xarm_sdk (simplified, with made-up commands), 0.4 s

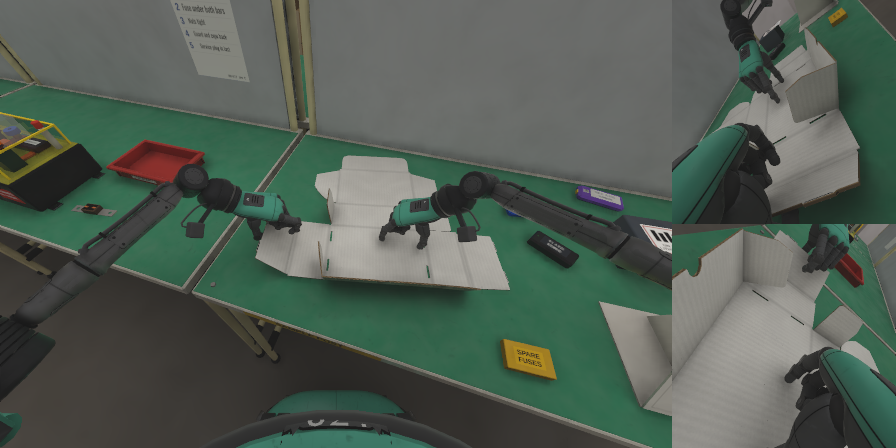R 480 -159 16, 1 0 -100, 25 97 0, 53, tips 16 0 124, 15 93 125, 6 44 74, -10 40 66, -22 39 59. L 476 132 41, 2 -20 -98, -10 98 -20, 27, tips 16 -18 107, 16 -76 108, 6 -44 74, -10 -40 66, -21 -39 59. Base. Head 0 46. Camera 114 2 529, 63 0 -77, 0 -100 0
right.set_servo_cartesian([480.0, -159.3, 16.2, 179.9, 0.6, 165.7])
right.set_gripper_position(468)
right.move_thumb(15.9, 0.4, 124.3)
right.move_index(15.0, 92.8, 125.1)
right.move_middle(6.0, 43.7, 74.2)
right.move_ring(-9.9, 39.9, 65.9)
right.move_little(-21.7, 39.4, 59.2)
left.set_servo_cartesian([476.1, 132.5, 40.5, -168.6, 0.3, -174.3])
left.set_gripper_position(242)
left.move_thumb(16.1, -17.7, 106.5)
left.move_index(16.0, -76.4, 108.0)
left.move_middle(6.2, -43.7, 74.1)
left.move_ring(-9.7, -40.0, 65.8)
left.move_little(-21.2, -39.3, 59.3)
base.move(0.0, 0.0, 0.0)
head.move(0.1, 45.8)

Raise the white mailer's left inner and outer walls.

right.set_servo_cartesian([478.1, -163.3, -1.9, 180.5, 0.0, 165.5])
right.set_gripper_position(331)
right.move_thumb(15.2, 3.5, 124.8)
right.move_index(14.3, 89.5, 125.6)
right.move_middle(6.0, 43.7, 74.7)
right.move_ring(-9.9, 39.8, 65.9)
right.move_little(-21.4, 39.5, 58.8)
left.set_servo_cartesian([475.0, 96.2, 54.4, -168.7, 0.1, -174.3])
left.set_gripper_position(236)
left.move_thumb(16.0, -17.8, 106.5)
left.move_index(15.8, -76.5, 108.0)
left.move_middle(6.2, -43.7, 73.8)
left.move_ring(-9.8, -40.1, 65.8)
left.move_little(-21.1, -39.2, 60.0)
